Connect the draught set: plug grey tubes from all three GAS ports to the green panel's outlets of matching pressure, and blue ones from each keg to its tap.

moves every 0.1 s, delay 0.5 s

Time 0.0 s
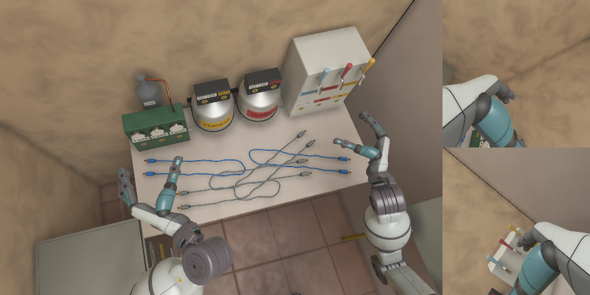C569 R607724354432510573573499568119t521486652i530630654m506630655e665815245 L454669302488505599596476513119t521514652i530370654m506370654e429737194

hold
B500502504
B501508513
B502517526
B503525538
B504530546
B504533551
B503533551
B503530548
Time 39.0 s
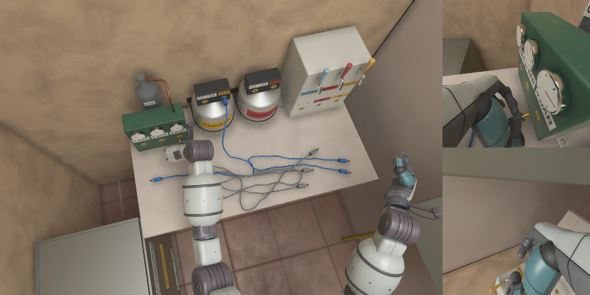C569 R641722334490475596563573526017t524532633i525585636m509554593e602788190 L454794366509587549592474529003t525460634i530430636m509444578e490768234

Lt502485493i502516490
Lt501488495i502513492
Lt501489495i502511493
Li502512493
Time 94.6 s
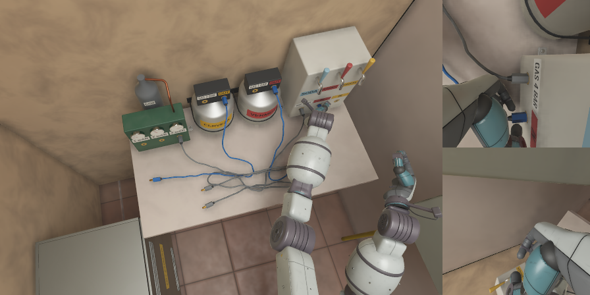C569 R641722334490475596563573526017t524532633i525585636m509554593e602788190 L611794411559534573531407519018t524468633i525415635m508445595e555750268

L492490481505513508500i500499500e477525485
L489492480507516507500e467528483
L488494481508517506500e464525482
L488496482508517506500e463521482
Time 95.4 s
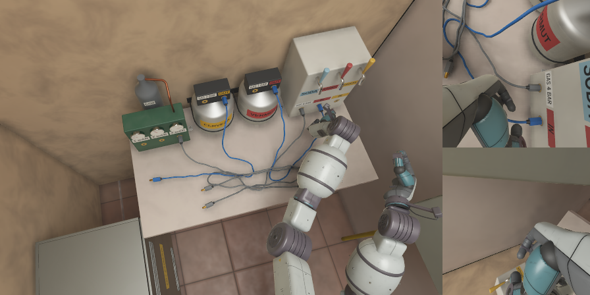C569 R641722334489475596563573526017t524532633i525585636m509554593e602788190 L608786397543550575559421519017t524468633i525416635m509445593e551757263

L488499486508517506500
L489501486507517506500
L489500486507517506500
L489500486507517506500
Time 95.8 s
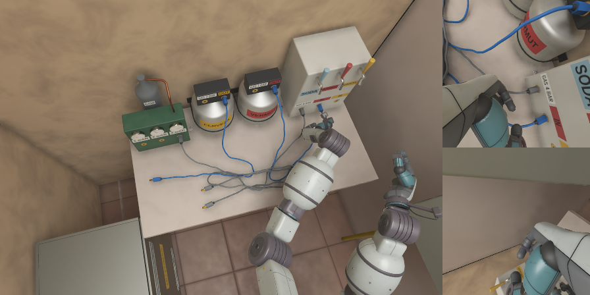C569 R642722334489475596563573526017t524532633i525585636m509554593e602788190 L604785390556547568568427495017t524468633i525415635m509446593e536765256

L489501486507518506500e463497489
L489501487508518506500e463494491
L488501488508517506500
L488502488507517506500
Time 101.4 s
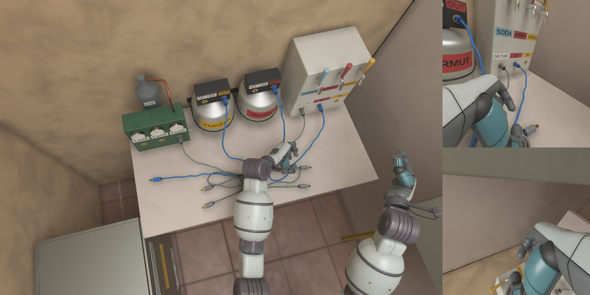C569 R641722334490475596563573526017t524532633i525585636m509554593e602788190 L576797351567573487480501402017t524468633i525415635m509446593e523787223

L503512501e497500497
L502507500
hold
Lm500500503
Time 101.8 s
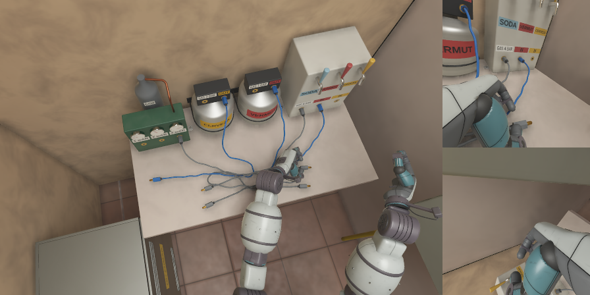C569 R641721334490475596563573526017t524532633i525585636m509554593e602788190 L585806348568574500500500400017t524468633i525415635m509445593e522792213

L501504499500499499500
L501498499500493499500i500501500m499500503e501503492
L502491498499486499500m499500503e502505489
L504486499500483499500m499500503e507505488
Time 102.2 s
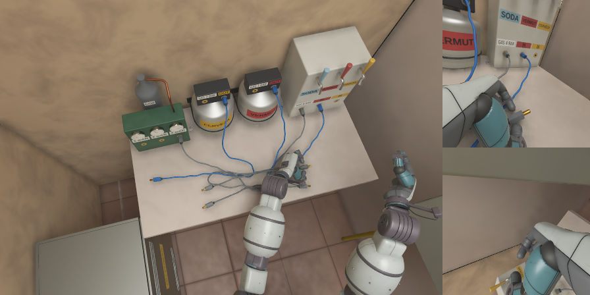C569 R641722334490475596563573526017t524532633i525585636m509554593e602788190 L588811348567574504504501400017t524468633i525416635m509446591e521792211

L506487499500482499500m500500502e512506488
L506496501500482500500e516506488
L505510500500483500500m501500499e517506488
L504516501500488500500e505503492
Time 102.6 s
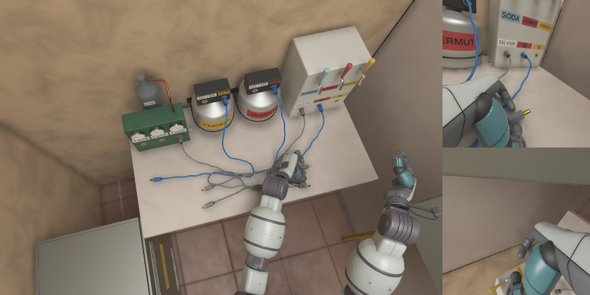C569 R641722334490475596563573526017t524532633i525585636m509554593e602788190 L588810348567574506508501400017t524468633i526416635m509446592e521792210

L502515500500494500500e492499498
L499511500i500499500e490498501
Lm499499500e496500500
Lm499499501
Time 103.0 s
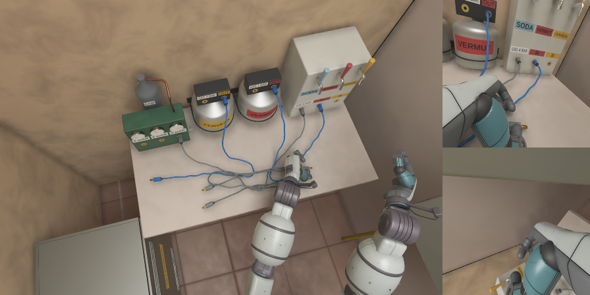C569 R641722334490475596563573526017t524532633i525585636m509554593e602788190 L589806348564573522532500405017t524468633i526416635m508446595e525795205

hold
Lm500500503
L500504500
L499498499
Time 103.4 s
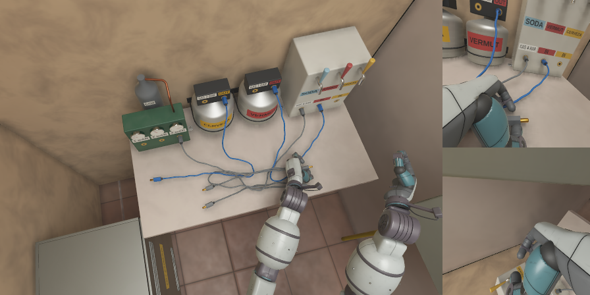C569 R641721334490475596563573526017t524532633i525585636m509554593e602788190 L590810349562573529542501409017t524468633i526416635m509446592e524795204

L497491498m500500503
L492485496m500500503
L487483494
L486486494m501500500
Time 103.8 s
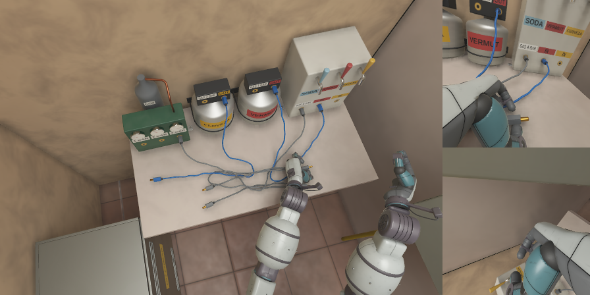C569 R642722334490475596563573526017t524532633i525585636m509554593e602788190 L590810349561574529542501409018t524468633i526416635m508445591e524795204

L488491495m500500498
L493497497500500500500
hold
hold
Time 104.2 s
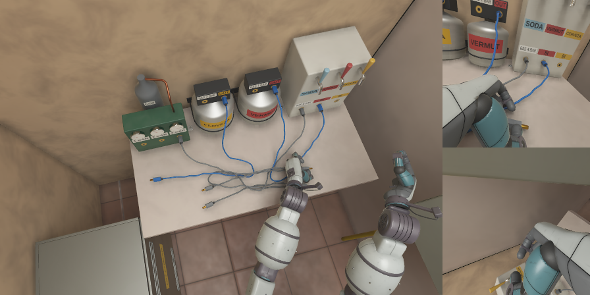C569 R642722334490475596563573526017t524532633i525585636m509554593e602788191 L589807348561574529542500409018t524468633i526415635m508446594e523795204

hold
L505503501500507500500e484493509
L508506503500514500500
L507508505500518500500
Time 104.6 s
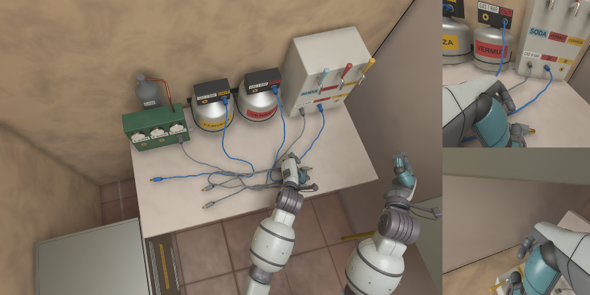C569 R641722334489475596563573526017t524532633i525585636m509554593e602788191 L584803346562573529542500409018t524468633i526415635m509446593e519794202

L506511503499518500500
L505511503500518499500
L504511503500517499500
L502513502500513499500
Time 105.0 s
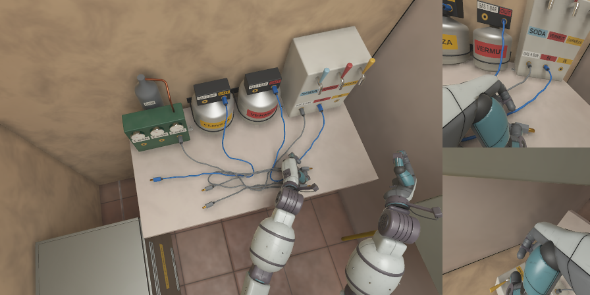C569 R642722334490475596563573526017t524532633i525585636m509554593e602788190 L585803346562573527539500408018t524468633i526415635m508446593e517794203

L501512501500508500500
L501510500
Lm500500502
Lm500499503
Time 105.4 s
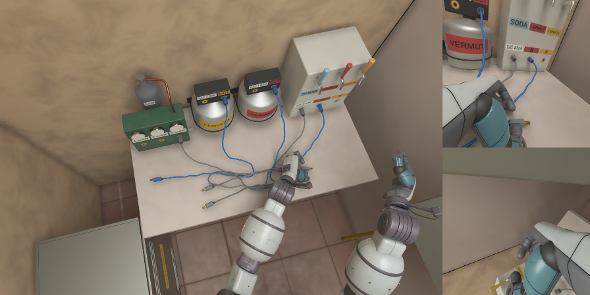C569 R641722334490475596563573526017t524532633i525585636m509554593e602788190 L588807347567574511516501401018t524468633i526415635m508446593e505787212

hold
Lt500498500i500502500
Lt500495500i501505500
Lm500500502
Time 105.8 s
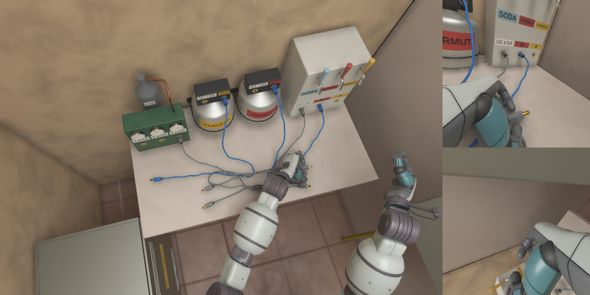C569 R641722334490475596563573526017t524532633i525585636m509554593e602788190 L589810347568574503503501400017t524468633i526415635m508446591e500783217

Li501505500
Li500505500
Lt500499500i500505500
Lt499498500i500505500
Lt500497500i500499500
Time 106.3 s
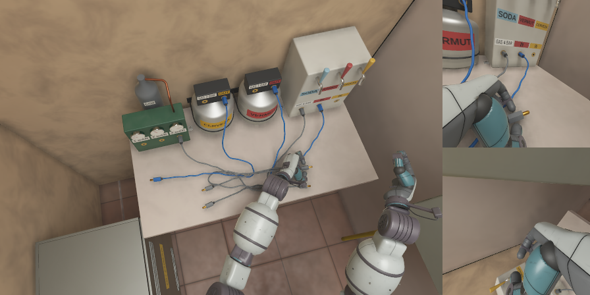C569 R641722334490475596563573526017t524532633i525585636m509554593e602788190 L589810347567574503503501400015t524466633i526417635m509446591e500783217

Lt500497500i500499500
Lt500500499i500502499
Lt500497498i501507498m500499500
Lt501493497i502510496m500500497
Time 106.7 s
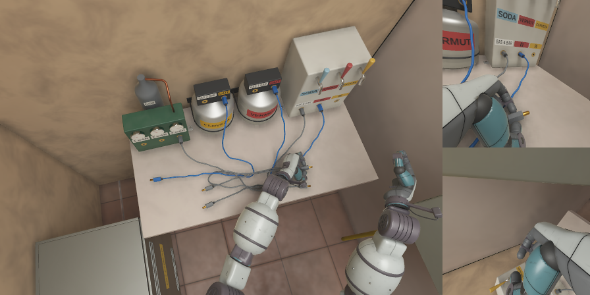C569 R641722334490475596563573526017t524532633i525585636m509554593e602788190 L589810347567574503503501400008t524463633i526423635m509446590e500783217

L500503500t501491496i502511495m500500496
L500492501499499499500m500500496
L499478504499498499500m500500496
L496466516499495498500t501491496m500500496
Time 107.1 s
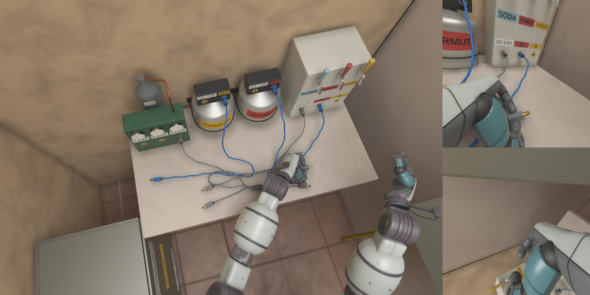C569 R641722334490475596563573526017t524532633i525585636m509554593e602788190 L589810347567574503503501400006t524461633i526423636m509446591e500783217

L494466525499493498500m500500496
L497478520499495499500
L499493508499498500500m500500497
L500500501
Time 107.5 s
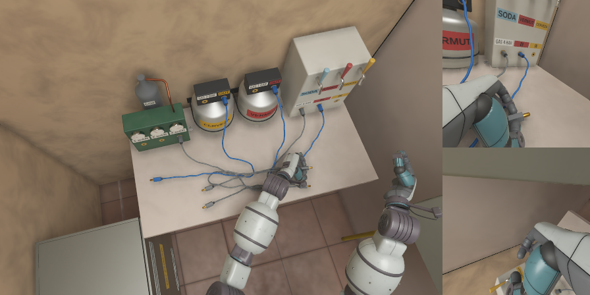C569 R642722334490475596563573526017t524532633i525585636m509554593e602788190 L589810347567574502503500400004t524461633i527427635m509446587e500783218

Lm500499498
hold
hold
hold
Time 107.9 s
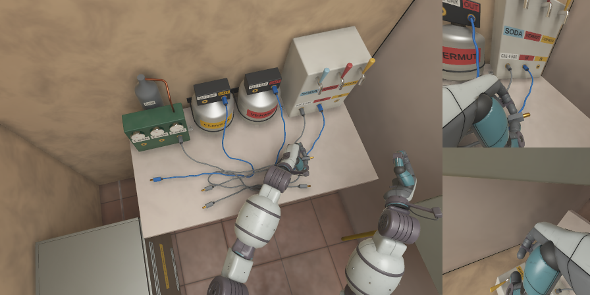C569 R641721334490475596563573526017t524532633i525585636m509554593e602788190 L587797355569572506510499401004t524461632i527427635m509446582e503781223

hold
L500501499
hold
hold
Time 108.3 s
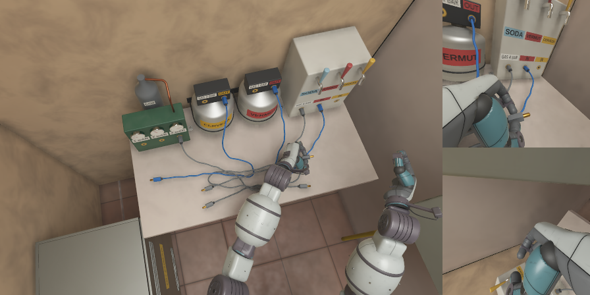C569 R641722334490475596563573526017t524532633i525585636m509554593e602788190 L587797355569572506511498401005t524461632i527427635m509445579e503781224

hold
L499483512499496499500t502485494i503514493
L496465523498491499500t503478490i504520489
L493451526498489498500t503478489i504520488
L489454520497489499500t504477489i503521488
L479455513497488498500e499491514
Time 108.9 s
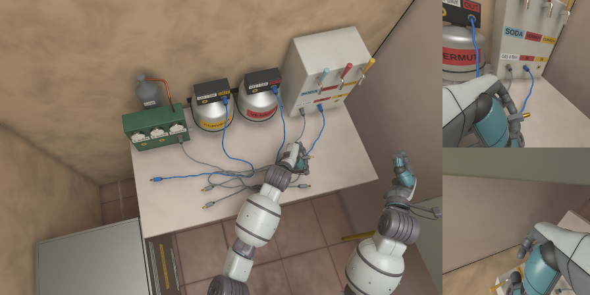C569 R641722334490475596563573526017t524532633i525585636m509554593e602788190 L587797355569572506511498401005t524461632i527427635m509445579e503781223

L470457506497487498500
L460464500497487498500m500499499
L456470496497488498500
L452478494497487499500
